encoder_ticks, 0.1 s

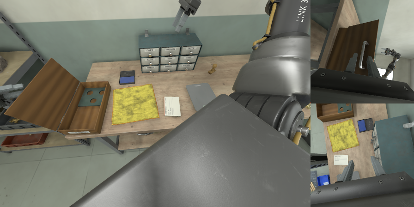R joints 142 53 -136 74 -78 46 -133, 542 -484 1251, 20 37 -91, 89 -46 1, 50. L joints 86 32 -103 37 -21 78 -42, 716 247 1114, 7 -96 -27, -18 -28 94, 30. Torso joints 794. Base. Camera 108 -42 1478, 46 -33 -83, -59 -81 0
3661,2646,506,2886,1161,2575,532,50,3031,2411,882,2469,1804,2939,1569,30,794,0,0,2048

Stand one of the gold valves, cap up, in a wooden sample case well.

3661,2645,505,2885,1161,2576,531,50,3034,2413,871,2453,1810,2960,1572,30,794,0,0,2048
